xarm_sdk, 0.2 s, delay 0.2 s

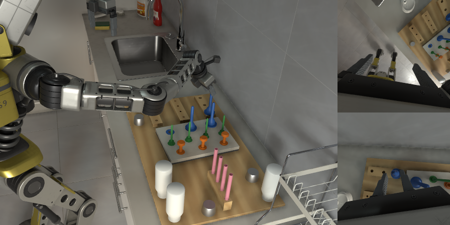R 650 -401 145, 50 -14 -86, -29 -96 0, 34. L 400 -50 396, 0 0 -100, 0 -100 0, 110. Base. Camera -454 -1072 949, 63 51 -58, 64 -77 2
right.set_servo_cartesian([650.2, -401.4, 145.3, -179.7, -31.1, -16.8])
right.set_gripper_position(259)
left.set_servo_cartesian([400.4, -49.7, 396.4, 180.0, 0.0, 0.0])
left.set_gripper_position(850)
base.move(0.0, 0.0, 0.0)

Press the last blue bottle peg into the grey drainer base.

right.set_servo_cartesian([666.1, -405.0, 110.5, -179.7, -31.1, -16.8])
left.set_servo_cartesian([400.7, -49.6, 396.2, 180.0, 0.0, 0.0])
